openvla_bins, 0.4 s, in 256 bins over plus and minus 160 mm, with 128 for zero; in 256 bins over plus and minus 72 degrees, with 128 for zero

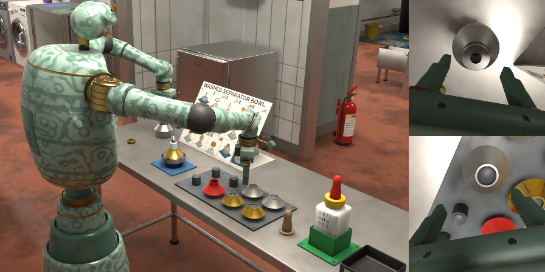R 151 140 1775, -2 92 39, -10 38 -92, 97. L -189 -108 2287, -1 93 38, 86 20 -48, 75. Base. Camera 873, 1 -93 -38

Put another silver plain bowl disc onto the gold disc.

146 135 115 128 128 128 225 128 128 128 128 128 128 174 128 128 128
